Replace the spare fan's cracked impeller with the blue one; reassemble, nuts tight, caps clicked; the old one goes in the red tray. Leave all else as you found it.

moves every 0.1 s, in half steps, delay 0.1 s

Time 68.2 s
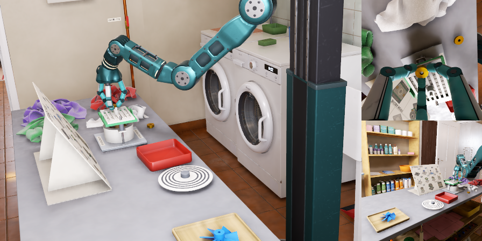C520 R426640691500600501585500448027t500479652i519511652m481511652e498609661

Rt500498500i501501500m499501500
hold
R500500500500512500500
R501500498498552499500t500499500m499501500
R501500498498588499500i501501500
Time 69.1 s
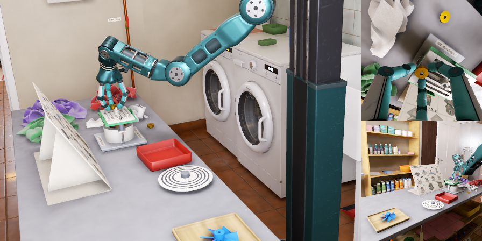C520 R426641691500600500517499402033t500476652i521512652m479512652e489599658

R499498502500592500500t500503501i497498501m503498501
R499500502501584498500t500502500i499499500m501499500
R500498500501558498500t500505499i495497498m505497498
R501496498500524500500t500509497i490494496m510494496
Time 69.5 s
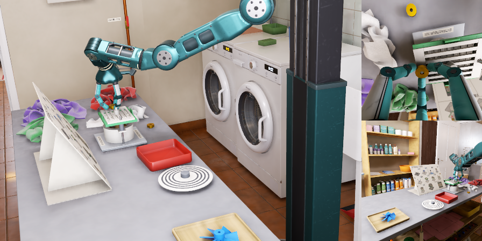C520 R426640691500600500453500412029t500478653i520511653m481511653e481583660

R500498500500480500500i489494495m510494495
R500500500500438500500t500506497i491495496m508496496
R500500500500414500500t500505498i494496497m505497497
R500498500500404500500t500504498m505497498
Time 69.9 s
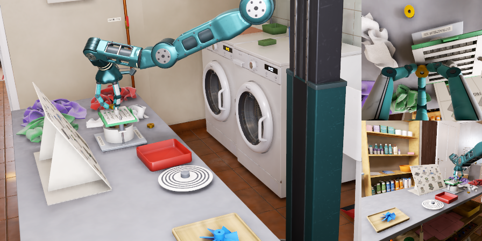C520 R426640691500600500476500403025t500480652i518510652m483510652e486594658

R500500500500398500500t500505498
R501500498499398502500t500506497i492496496m507496497
R501500498499398502500
R500500500502402501500i492495496m508496496
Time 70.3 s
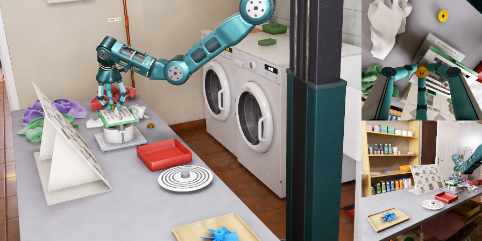C520 R426640691501600499549499413025t500479652i518510652m482510652e495606659

R500498500502420501500t500504499i495497498m505497498
R500498500500452500500t500501500i499500500m501500500
R502500501500496500500t500499500i501500500m499500500
R502500501500550500500t500498500i501501500m499501500
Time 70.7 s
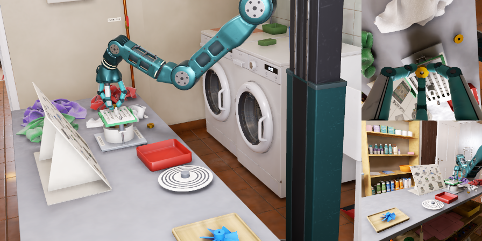C520 R426640691500600500584500446026t500479652i519511652m482511652e497608661

R501500498500588500500t500497500i502501500m498501500
R498500499500602500500t500497500i502501500
R498500499500604500500
R500500500500604500500m499501500
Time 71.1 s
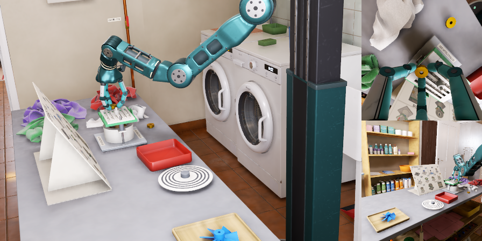C520 R426640691500600499535499406031t500476652i521512652m480512652e491602658

R500500500501602498500t500504500i497498500m502499500
R499498502501592498500t500503499i496498498m504498498
R497498500500584500500t500501500i499500500m501500500
R500500500500554500500t500501500i499499500m501499500
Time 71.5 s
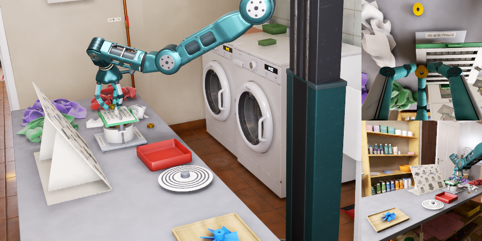C520 R426640691500600500463500407027t500478652i519511652m481511652e482586659

Rt500505498i494496498m506497498
R500500500500474500500t500510497i488493495m511494495
R500498500500436500500t500507497i490494496m509495496
R501500498500414500500i491495496m507496497
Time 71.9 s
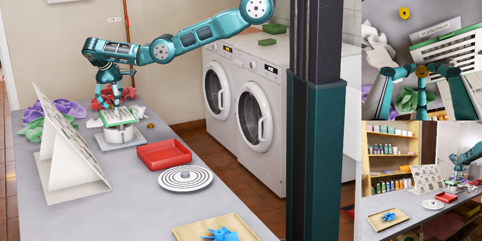C520 R426640691500600499462500407025t500479652i518510652m483510651e484590659

R501500498500404500500m508496496
R500500500500398500500t500508497i490494495m509495496
R500500500500396500500t500509496i489493494m510494495
R501500498502398501500m511494494
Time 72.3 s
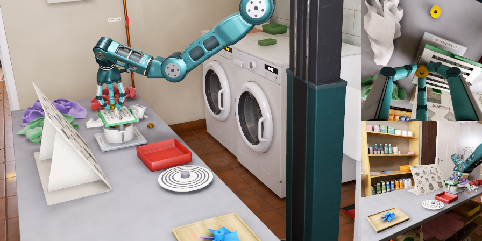C520 R426640691501600500534499406024t500479652i518510652m483510651e493604658

R503500500500404503500
R502498501499422502500t500505498i493496497m506496497
R502498501500456500500t500501500i499500500m501500500
R500498500500482500500t500499500i501500500m499500500
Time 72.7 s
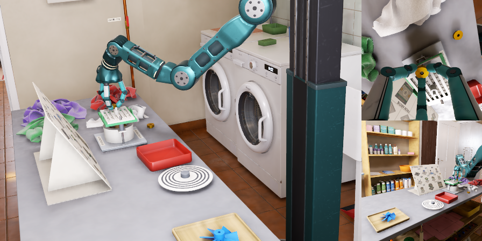C520 R426640691500600500583500444025t500479652i518510652m483510651e498608661

R500500500500494500500t500498500i502501500m499501500
Rt500498500i502501500m498501500
Rt500498500
hold
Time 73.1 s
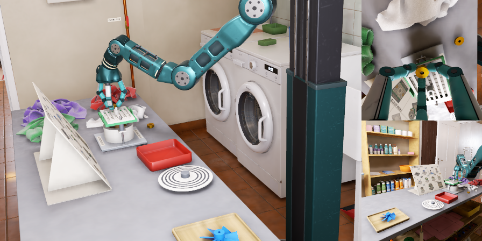C520 R425640691500600500586500448030t500477652i520512652m480511652e498608661

R501500498500520500500t500499500i501501500m499501500
R501500498498560499500t500499500m498501500
R500500500498592499500t500499500i501501500
R499500502500604500500t500499500
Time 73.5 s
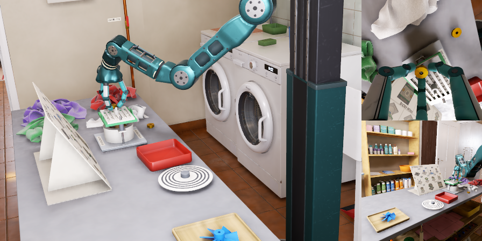C520 R426640691500600499559499419033t500475652i521512652m479512652e495606659

R498500499503604500500
R498498499501604498500
R498498499501600498500t500504500i496498500m503498500
R500498500501592498500
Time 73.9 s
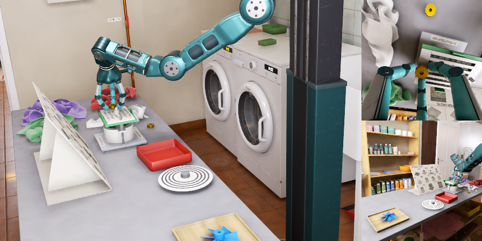C520 R426640691500600499485499401033t500476652i521512652m479512652e486594658

R500500500500580500500
R500498500500550500500i497498499
R500498500500514500500t500505498i493496497m506496498
R500498500500470500500t500509496i489493494m510494495
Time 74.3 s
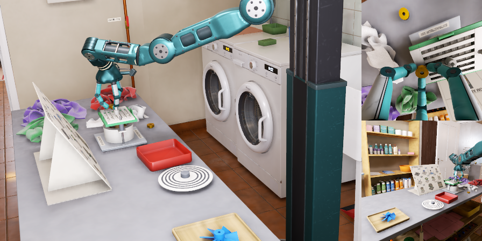C520 R426640691500600500449500414027t500478652i518511652m481511652e481583660

R500498500500430500500t500506497i491495495m508496496
R500498500500410500500t500507498i490494496m508496497
R501498498500400500500t500507498i490494496m508495497
R501498498502396501500t500508497i489493495m509495496
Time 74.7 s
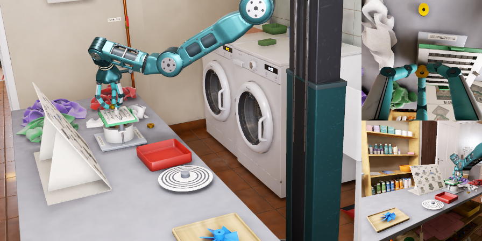C520 R426640691501600499509499400024t500480652i518510652m483510652e489599658

R501500498502396501500t500509496i487493494m511494495
R502500501500400500500t500508496i489493494m509495495
R502500501500406500500t500507497i491494495m507496496
R502498501499430502500t500503499i496497498m504498498
